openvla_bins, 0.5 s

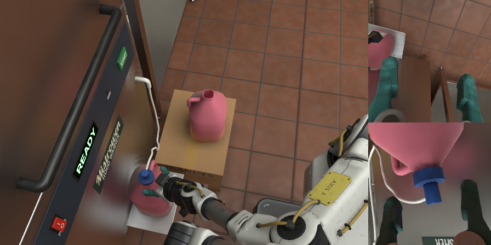R -86 178 1017, -59 -8 80, -59 73 -36, 72. L 8 298 736, 5 47 88, -22 87 -45, 72. Camera 1329, -4 -47 -88

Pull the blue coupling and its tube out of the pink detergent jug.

103 124 162 128 128 128 255 128 128 128 128 128 128 255
